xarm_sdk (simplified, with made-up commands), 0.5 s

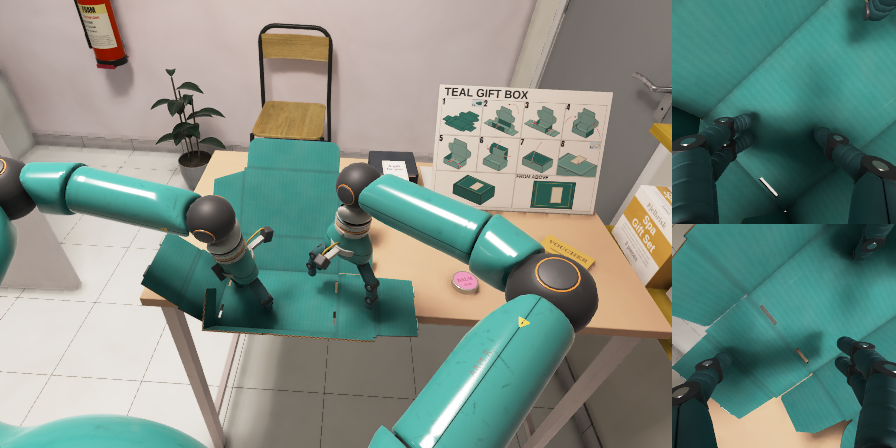R 528 -154 57, 1 7 -100, 45 89 7, 110, tips 0 -64 146, 12 63 147, -12 63 147. L 502 14 21, 23 -12 -97, -60 -80 -4, 64, tips 0 41 145, 12 -40 147, -12 -40 147. Base. Camera 6 -220 667, 74 12 -66, 19 -98 4
right.set_servo_cartesian([528.3, -153.5, 56.9, 176.1, -1.5, 153.2])
right.set_gripper_position(742)
right.move_thumb(0.0, -64.3, 145.7)
right.move_index(11.5, 62.9, 146.8)
right.move_middle(-11.5, 62.8, 146.9)
left.set_servo_cartesian([502.3, 14.0, 21.5, -177.4, -14.9, -37.5])
left.set_gripper_position(432)
left.move_thumb(0.0, 41.1, 145.4)
left.move_index(11.5, -39.9, 146.7)
left.move_middle(-11.5, -40.4, 146.8)
base.move(0.0, 0.0, 0.0)

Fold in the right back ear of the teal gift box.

right.set_servo_cartesian([535.7, -186.1, 62.1, 175.6, -3.1, 133.5])
right.set_gripper_position(644)
right.move_thumb(0.0, -57.4, 145.8)
right.move_index(11.5, 54.0, 146.7)
right.move_middle(-11.5, 55.5, 146.8)
left.set_servo_cartesian([502.3, 13.7, 3.6, -177.5, -14.4, -37.2])
left.set_gripper_position(464)
left.move_thumb(0.0, 48.1, 146.4)
left.move_index(11.5, -39.4, 146.8)
left.move_middle(-11.5, -35.6, 148.3)
